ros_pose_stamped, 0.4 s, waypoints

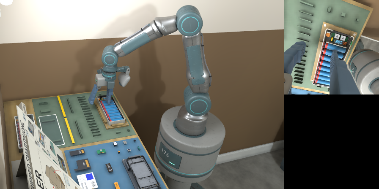R 341 -309 43, 0 0 -100, -93 37 0, 71. Base. Camera 1198 658 958, -63 -55 -55, -71 69 13
pose: {position: {x: 0.3408, y: -0.3091, z: 0.0426}, orientation: {x: 0.559, y: -0.829, z: 0.000, w: 0.001}}
gripper: {position: 0.0713}
base: {forward: 0.0000, left: 0.0000, turn_left: 0.000}

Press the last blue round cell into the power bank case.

pose: {position: {x: 0.3339, y: -0.3219, z: 0.0346}, orientation: {x: 0.559, y: -0.829, z: -0.002, w: -0.001}}
base: {forward: 0.0004, left: 0.0001, turn_left: 0.001}
